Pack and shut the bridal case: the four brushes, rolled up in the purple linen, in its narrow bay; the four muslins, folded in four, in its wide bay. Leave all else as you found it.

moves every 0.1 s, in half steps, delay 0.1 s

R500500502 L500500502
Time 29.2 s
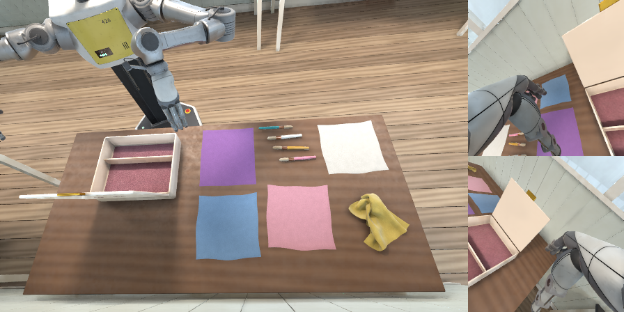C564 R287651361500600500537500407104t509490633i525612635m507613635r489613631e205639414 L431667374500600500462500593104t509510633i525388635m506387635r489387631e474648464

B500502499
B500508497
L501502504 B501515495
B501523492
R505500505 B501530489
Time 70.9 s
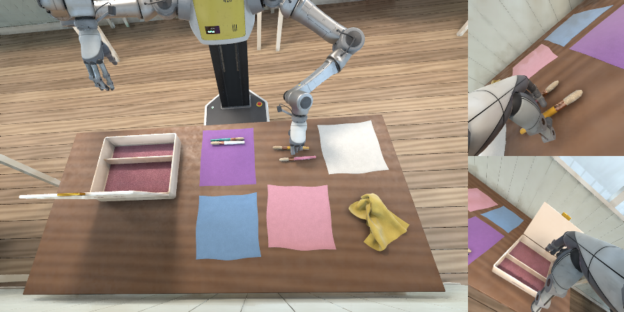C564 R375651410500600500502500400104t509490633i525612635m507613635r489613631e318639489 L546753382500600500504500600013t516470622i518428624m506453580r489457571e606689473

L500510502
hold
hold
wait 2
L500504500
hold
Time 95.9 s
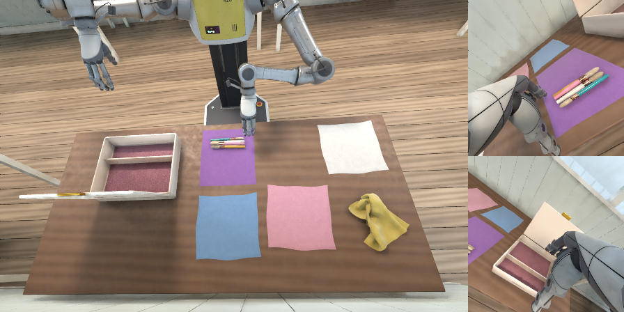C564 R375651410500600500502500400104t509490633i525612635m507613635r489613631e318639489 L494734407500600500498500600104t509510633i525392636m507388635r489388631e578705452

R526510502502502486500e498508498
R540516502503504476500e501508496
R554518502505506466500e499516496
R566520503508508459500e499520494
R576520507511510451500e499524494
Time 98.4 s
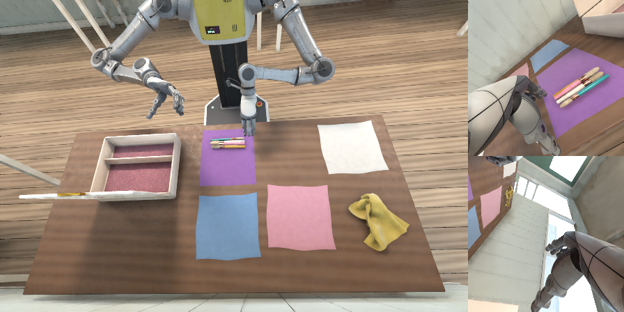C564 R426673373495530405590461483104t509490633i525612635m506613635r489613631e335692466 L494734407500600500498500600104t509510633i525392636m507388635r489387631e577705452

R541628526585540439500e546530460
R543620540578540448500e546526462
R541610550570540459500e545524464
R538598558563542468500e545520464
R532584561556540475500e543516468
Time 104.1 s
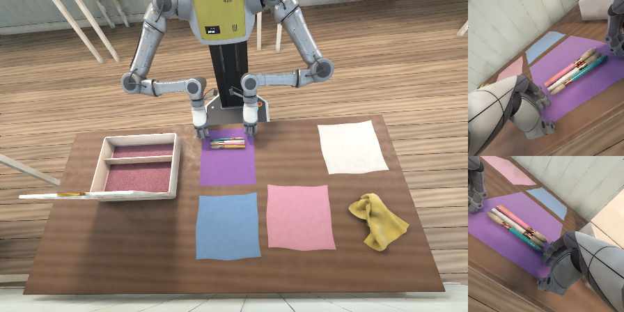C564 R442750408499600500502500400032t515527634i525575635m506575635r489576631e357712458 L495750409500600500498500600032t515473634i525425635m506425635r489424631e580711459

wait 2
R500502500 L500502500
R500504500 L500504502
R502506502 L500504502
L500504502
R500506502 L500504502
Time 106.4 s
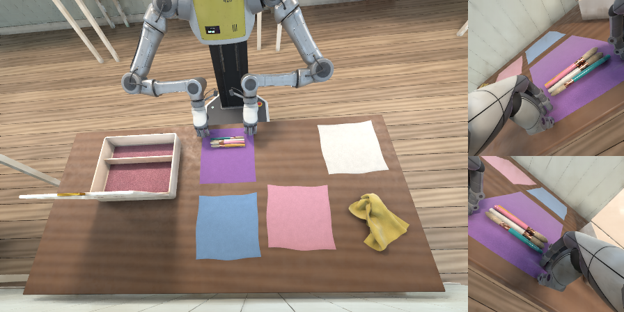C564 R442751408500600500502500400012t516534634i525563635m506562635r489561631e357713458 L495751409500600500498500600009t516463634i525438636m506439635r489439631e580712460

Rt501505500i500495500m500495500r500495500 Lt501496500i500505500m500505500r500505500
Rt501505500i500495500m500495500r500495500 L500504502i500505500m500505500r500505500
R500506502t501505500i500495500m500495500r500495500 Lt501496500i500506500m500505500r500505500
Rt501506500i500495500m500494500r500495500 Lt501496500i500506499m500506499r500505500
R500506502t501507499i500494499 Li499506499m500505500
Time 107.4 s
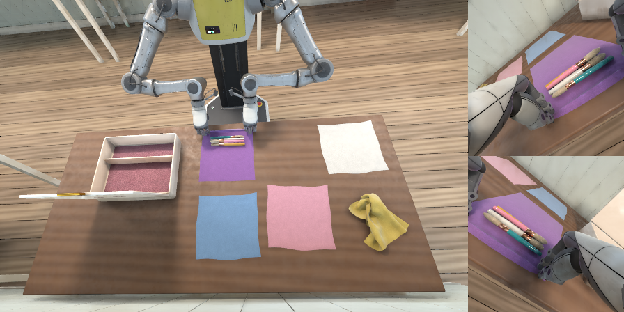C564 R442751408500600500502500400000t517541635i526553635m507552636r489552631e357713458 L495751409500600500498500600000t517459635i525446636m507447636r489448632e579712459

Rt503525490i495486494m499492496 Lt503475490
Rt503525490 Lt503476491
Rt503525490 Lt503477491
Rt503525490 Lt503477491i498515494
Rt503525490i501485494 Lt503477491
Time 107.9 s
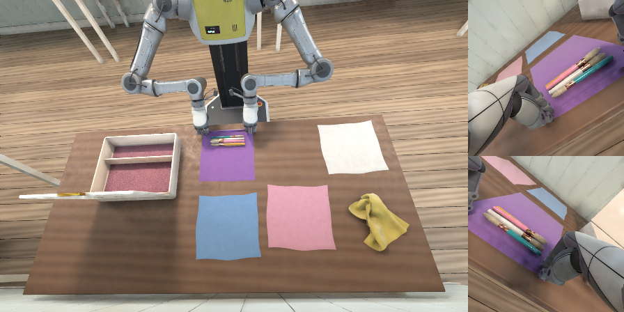C564 R443751408500600500502500400000t517541635i520554635m506549634r489552631e357713458 L495751409500600500498500600000t517458635i524445636m506447636r489448632e579711459

Rt503525490 Lt503477491
Rt503525490 Lt502477491
Rt503525490 Lt502477491
Rt503525491 Lt502477491
Rt503525491 Lt502477491
Rt503524491 Lt502477491
R500502500t503524490 L500502502t502477491
R500498500t503524490 L500498502t502477491
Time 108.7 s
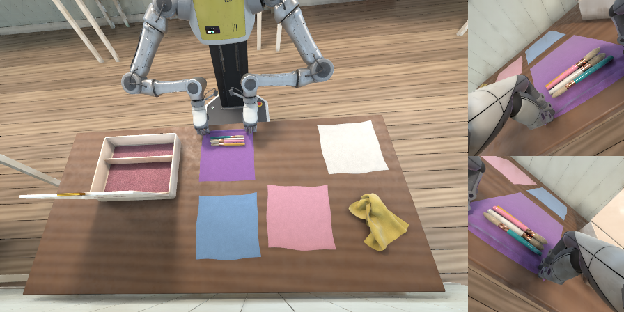C564 R442751408500600500502500400000t517542635i523554636m506549634r489552631e357713458 L495751409500600500498500600000t517457635i525449635m507447636r489448632e579712459

R500494500t503524490 L502494502t502477491
R500484502t503524490 L502484502t502477491
R498476500500500500500t503524490 L500476502t502477491
R499474496502500498500t503524490 L500474498502500500500t502478491
R501474492506500499500t503524490 L501474494506500501500t502478491
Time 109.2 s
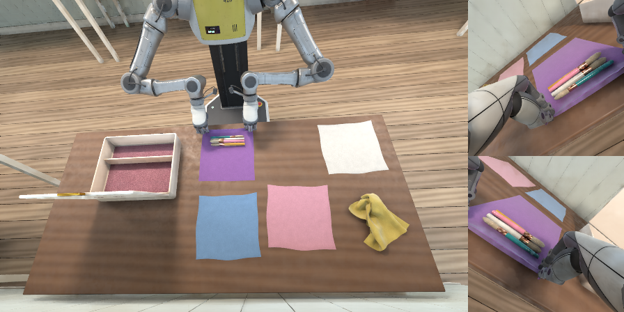C564 R442746408500600501502501400000t517542635i523554636m506548634r489552631e357711457 L495746409500600501498499600000t517456635i526449635m507447636r489448632e580710458

R500476488508500501500t503524490 L499476490508500499500t502478491
R500478486510500501500t503524490 L500480486510500499500t502478491
R500484488508500501500t503524490 L500484488508500501500t502478491
R501490494506500501500t503524490 L501490494506500501500t502478491
R500494498t503524490 L500494498t502478491
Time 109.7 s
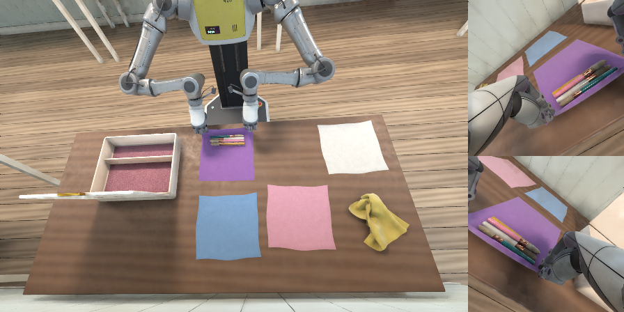C564 R443741405500600508502508400000t517543635i523554636m506546633r489552631e359708452 L495741406499600508498492600000t517456635i526449635m507447636r489448632e578706454

Rt503523490 Lt502478491
Rt503524490 Lt502478491
Rt503523490 Lt502478491
Rt503523491 Lt502478491
Rt503523491 Lt502478491
Rt503523491 Lt502478491
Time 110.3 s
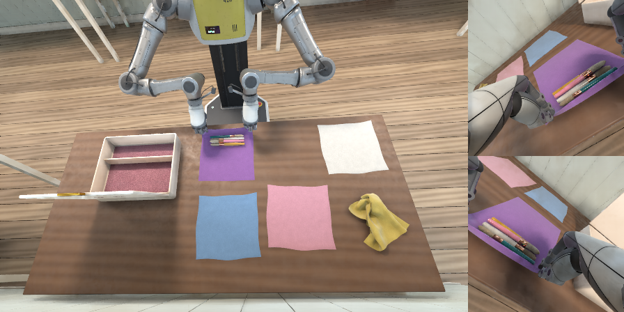C564 R443741404500600509502509400000t517543635i523554636m506546632r489552631e359707452 L495741406500600509498491600000t517456635i526449635m507447636r489448632e578706453

Rt503523491 Lt502478491
Rt503523490 Lt502478491
Rt502523491 Lt502478491
Rt502523491 Lt502478491
Rt502522491 Lt502478491
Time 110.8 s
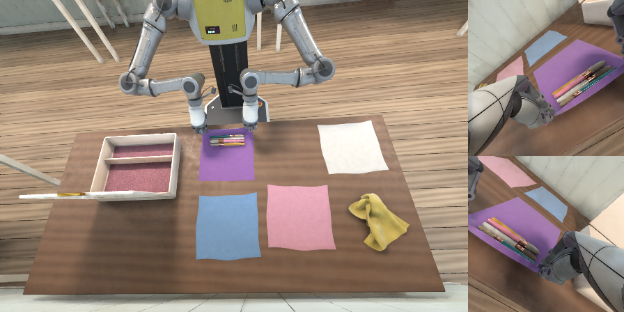C564 R442741404500600509502509400000t517544635i524555636m506545632r489552631e359707452 L495741406500600509498491600000t517456635i526449635m507447636r489448632e578706453

Rt502522491 Lt502478491
Rt502522491 Lt502478491
Rt502522491 Lt502478491
Rt502522491 L500502500t502478491
R500502498502500500500t502522491 L500502498502500500500t502478491
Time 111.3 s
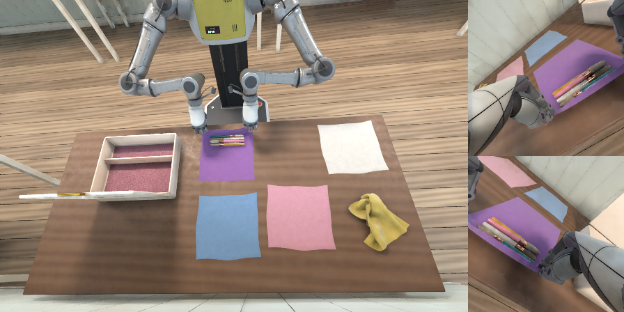C564 R443741404500600509502509400000t517544635i524555636m506546632r489552631e359707452 L495741406500600509498491600000t517456634i525449635m507447636r489448632e578706453

R501500494504500499500t502522491 L501500494504500501500t502478491
R500498488508500499500t502522491 L502498488508500499500t502478491
R501498482512500502500t502522491 L501498480512500500500t502478491e495480481
R502498474516500500500t502522491 L501498476516500500500t502478491
R502496472518500501500t502522491 L502496472516500500500t502478491
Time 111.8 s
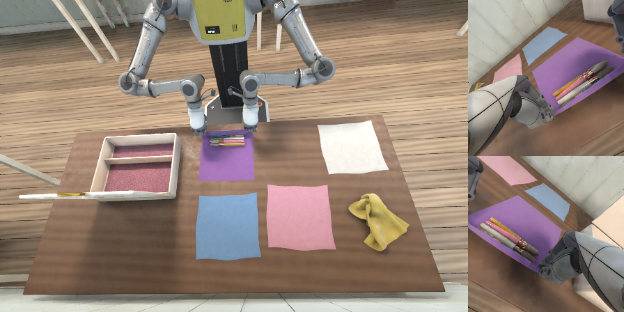C564 R443740401499599517502517401000t517544635i524555636m506545632r489552631e361705448 L495740402500599516498484599000t517456634i526449635m507447636r489448632e577702450

R500496472518500501500t502522491e512476473 L500496470518500501500t502478491
R500498470516500500500t502523491 L500498470518500501500t502478491
R500500470516500500500t502522491 L500500470518500501500t502478491
R500502470518500501500t502522491 L502502470518500501500t502478491
R502506470518500501500t502522491 L502504470516500500500t502478491
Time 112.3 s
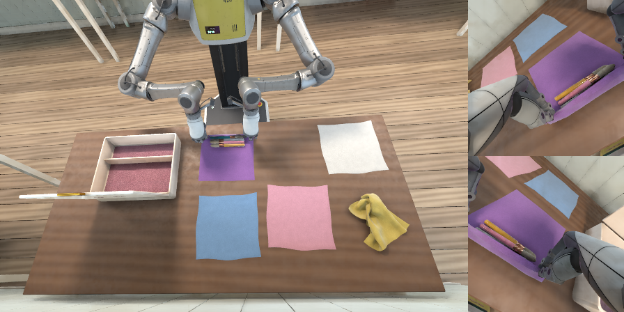C564 R443740394499595532502532405000t517544635i524555636m506545632r489552631e364700443 L496740395499595532498468595000t517456634i526449635m507447636r489448632e573699445

R502506470516500500500t502522491 L500506470516500500500t502478491
R500506470516500500500t502522491 L500506470516500500500t502478491
R500508474516500500500t502522491 L502508472516500500500t502478491
R499506476512500500500t502522491 L501508476512500500500t502478491
R501504482508500499500t502522491 L501506482508500501500t502478491
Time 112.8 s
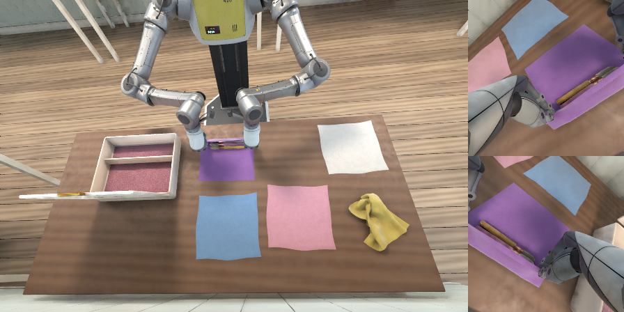C564 R443741385499587549502549413000t517544635i524555636m506545632r489552631e372696436 L496741386499587549498451587000t518456634i526449635m507447636r489448632e566695438

R501502490506500501500t502522491 L501502490506500501500t502479491
R501502494t502522491 L501502494504500501500t502479491
Rt502522491 Lt502479491
Rt502522491 Lt502479491
Rt502522491 Lt502479491
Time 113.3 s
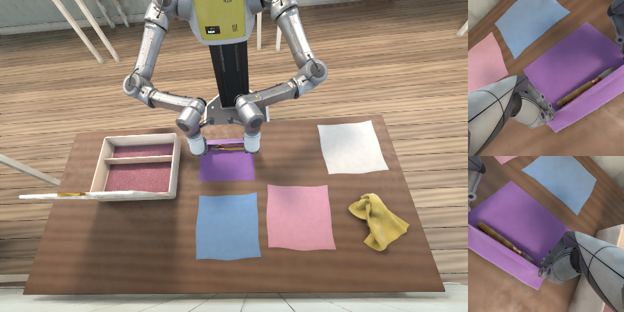C564 R443742383499585553502553415000t517544635i524555636m506545632r489552631e374695434 L496742384499585553499447585000t518455634i526449635m506447636r489448632e564694437

Rt502522491 Lt502479491
Rt502522491 Lt502479491
Rt502522491 L500500502t502479491
Rt502522491 Lt502479491
Rt502522491 Lt502479491
Rt502522491 Lt502479491
R500500502502500500500t502522491 Lt502479491
R498500500t502522491 L500500500t502479491
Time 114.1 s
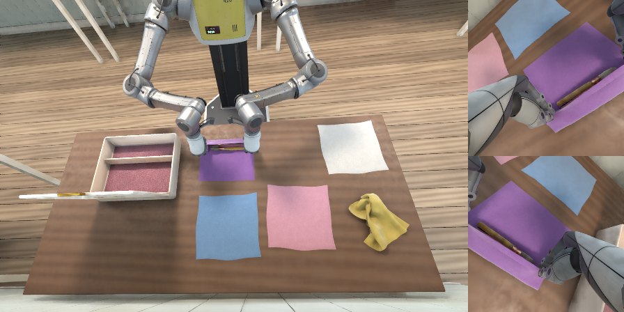C564 R443742383499585553502553415000t517544635i524555636m506545632r489552631e374695434 L496742384499585553498447585000t518455634i526449635m506447636r489448632e564694437

R499502496502500500500t502522491 L501502496502500500500t502479491
R499502490504500499500t502522491 L502502488506500499500t502479491
R501502482508500499500t502522491 L501502482508500499500t502479491
R501504476510502501500t502522491 L499504478508500499500t502479491
R502504474510502501500t502522491 L501504476510500499500t502479491
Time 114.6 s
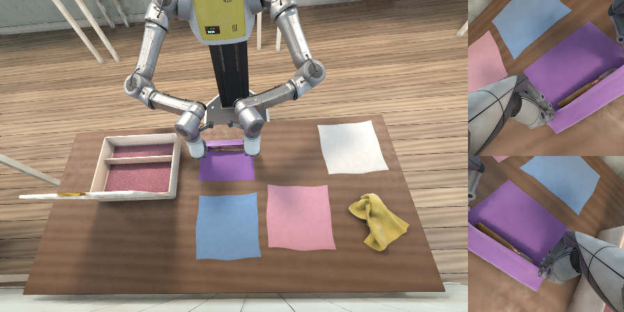C564 R443742380499582557502557418000t517544635i524555636m506545632r489552631e377694433 L496742381499582557498443582000t518455634i526449635m506447636r489448632e561693435

R501506476512500500500t502522491 L502504474512500500500t502479491
R499506476512500500500t502522491 L500506474512500502500t502479491
R499512476512500502500t502522491 L501512476510500501500t502479491
R501516478512500502500t502522491 L501516480510500499500t502479491
R501518482510500501500t502522491 L502518482510500499500t502479491
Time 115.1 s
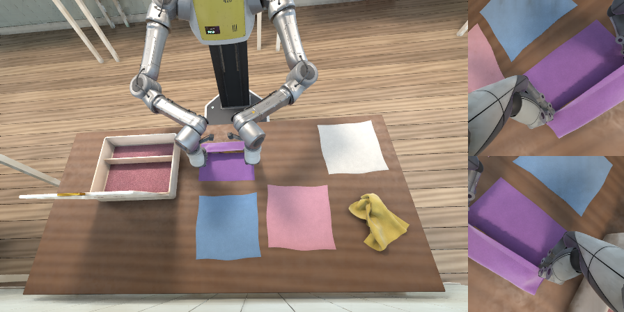C564 R443744373499574567501567426000t517544635i524556636m506545632r489552631e386691428 L496744374499575566499434575000t518455634i526449635m506447636r489448632e552690430

R500518486508500499500t502522491 L500518486510500499500t502479491
R499516492506500499500t502522491 L499514490506500499500t502479491
R499508496504500501500t502522491 L501510496504500501500t502479491
R502504498t502522491 L500504498t502479491
Rt502522491 Lt502479491
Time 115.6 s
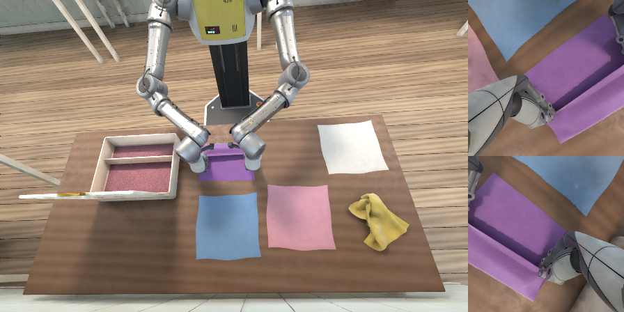C564 R443748370499569573501573431000t517544635i524555636m506545632r489552631e395689425 L496747371498569572499428569000t518455634i526449635m506447636r489448632e543688428

Rt502522491 Lt502479491
Rt502522491 Lt502479491
Rt502522491 Lt502479491
R500502502t502522491 L499502504t502479491
R499506504t502522491 L499506504t502479491
R499508504t502522491 L501508504t502479491
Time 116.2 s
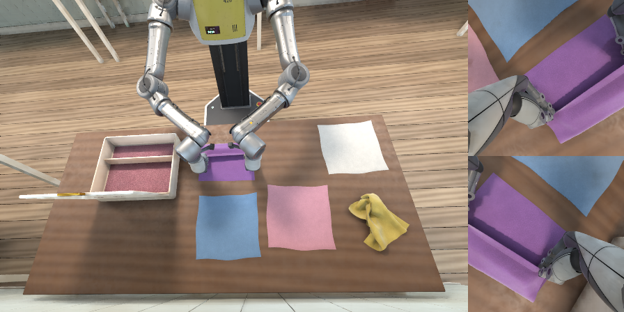C564 R443748370499569572501572431000t517544635i524555636m506545632r489552631e395689425 L496748371499569572499428569000t518455634i526449635m506447636r489448632e543688428

R499508504t502522491 L501508506t502479491
R499504506t502519492i498487494m500502500r500501500 Lt502483493i497509496m500506496r500499500
R499498508t501512496i500492497m500505502r500502500 L499500506t501489497i498504498m500503498
R499496506t500501499i501501499m501511503r500506500 L499498508t500500499i499496500m500496499r500494500
R501496506t500500499i501502500m501509503r500503500 L501496506t500502500i498497500m499498499r500497500
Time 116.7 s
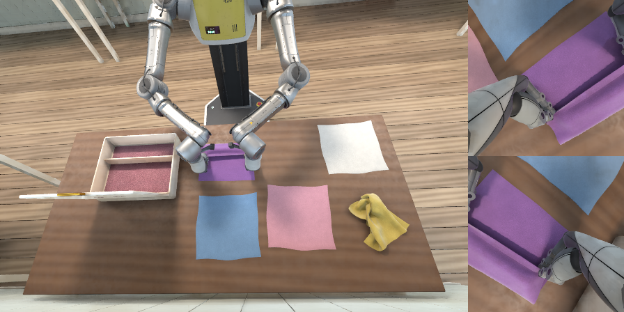C564 R443749371499569572501572431000t517544635i524555636m506547632r489553631e394690426 L496749371499569572499428569000t518455634i526448635m507447636r489448631e544689428

R501496506t500499500i500504499m501510502r500505500 L501496506t499503500i499495500m499496499r500495500
R499496506t499496500i500507498m500509501r500507500 L499496506t499506501i499493500m500493500r500494500
Rt499492500i500514497m500510501r500508500 Lt499509501i500491500m500490500r500492500
R500498502t499496500i501510500m500504501r500503500 Lt499504500i500496500m500496500r500497500
R500498498498500500500t500499500i500502502m500501500r500501500 L500498498498500500500m500499500r500497500
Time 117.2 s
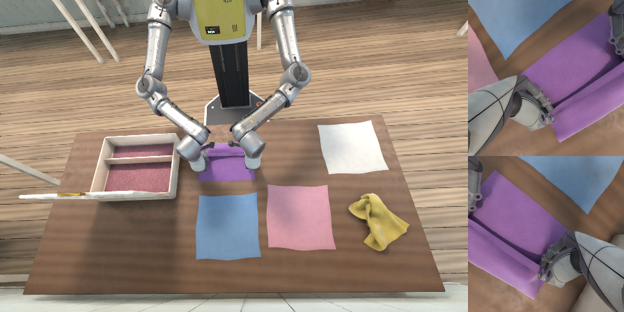C564 R443748371499569572501572431011t516537635i525565634m506563636r489563631e393690426 L496748373499569572499428569010t516462635i525437635m506436635r489438631e545689429

R501496492496498501500t500499500i500499502m500502500r500503500 L499494492496500499500t500500499i500501500
R502490486492500501500t499495499i500502500m500507499r500507500 L500490486492500499500t499504500i500496500m500496500r500495500
R501486482488500500500t500499500i500500499m500502500r500502500 L501486482488500498500t500501500i500498500m500499500r500499500
R501478482484500500500t500498500i500501500m500502500r500502500 L501478482484500500500t499503500i500496500m500497500r500497500
R500472484480500499500t500499500i500501500m500501500r500501500 L500470484480500501500t500501500i500499500m500499500r500499500e524486499
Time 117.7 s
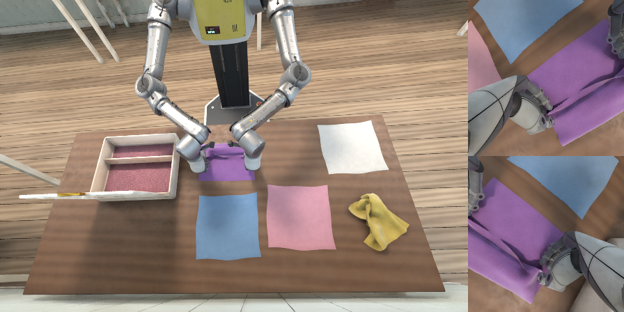C564 R443745367498574567501567426017t516534634i525567635m506567635r489567631e392688426 L496745368499574567498433574014t516464634i525434635m506435635r489434631e546687428

R501474490482500499500t499495500i500505500m500505500r500506500 L504476488482502499500t499504500i500496500m500496500r500495500
R504486499488500498500t500499500i500501500m500501500r500501500 L506486497486504500500t500501500i500499500m500499500r500499500
R505490505490500499500t500497500i500503500m500502500r500503500 L512490500486508502500t499504500i500497500m500496500r500496500
R509486507486500500500t500499500i500501500r499500500e479498503 L518486499481514503500t500501500i500499500m500499500r500499500
R511484510484500500500t499496500i500504500m500504500r500504500 L524484499477516503500t499504500i500496500m500496500r500496500
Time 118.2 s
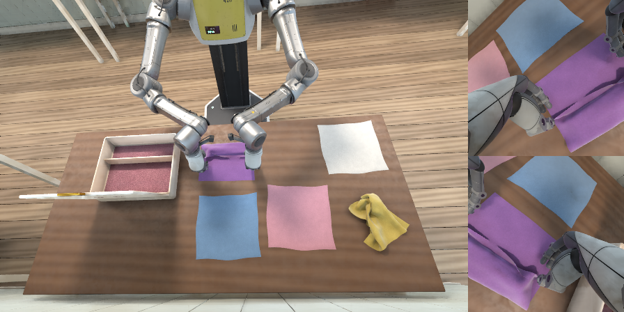C564 R444740365499583556502556417023t515531634i525570635m506570635r489571631e386688427 L498740365502584554503446584021t515468634i525431635m506431635r489430631e555686430

R513484510484500500500t500499500i500501500m500501500r500501500 L526484500475516503500t500501500i500499500m500499500r500499500
R513484510484500500500t499497500i500503500m500504500r500504500 L524486499475516505500t499504500i500496500m500496500r500496500
R515486510484500500500t500499500i500501500m500501500r500501500 L524490499475518507500t500501500i500499500m500499500r500499500
R514486512482500498500t499496500i500504500m500504500r500504500 L524492501477518507500t499504500i500496500m500496500r500496500
R514488514482500498500t500499500i500501500m500501500r500501500 L524494503479518507500t500501500i500499500m500499500r499500500
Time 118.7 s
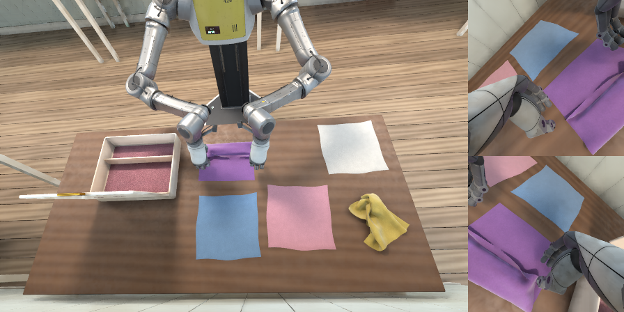C564 R448736367498590543502543410029t515528634i525573635m506574635r489574631e382689428 L504737364505594534517466592028t515471634i525427635m506427635r489427631e567688435

R516492516484500500500t499496500i500503500m500503500r500503500 L522496503479518509500t499504500i500497500m500497500r500497500
R520496517484500500500t500499500i499500500m500501500r500501500 L522498501476520511500t500501500i500499500m500499500r500499500
R522496519482500499500t499496500i500504500m500504500r500503500 L524500503478520511500t499504500i500496500m500496500r500496500
R521496521482500499500t500499500i500501500m500501500r500501500 L524502503478518511500t499504500i500495500m500495500r500495500
R521498521482500499500t499497500i500504500m500503500r500503500 L524502503478518513500
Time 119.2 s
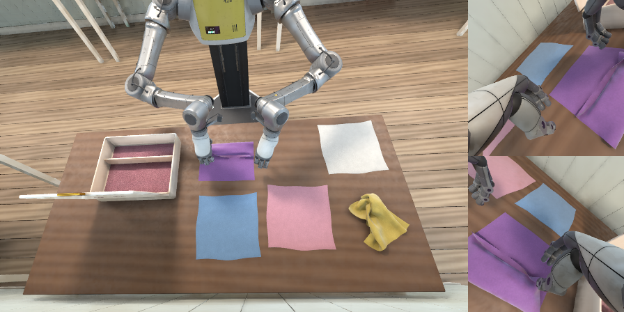C564 R453734370499597525502525403037t514524634i525577635m507578635r489578631e379693431 L511736363500599510538491592036t514475634i525423635m506423635r489423631e582692447

R521500521482500499500t500499500i500501500m499500500r500501500 L524504503480520513500
R523502521482500499500t499496500i500504500m500503500r500504500 L524506503480520511500t500501500
R523504523482500499500t500499500i501500500m500501500r500501500 L522506503480518511500
R525504524482500499500t499497500i500503500m501504500r500503500 L522506503480520513500
R525502524482500499500t500499500i500499500m500501500r500500499 L522506503480520513500
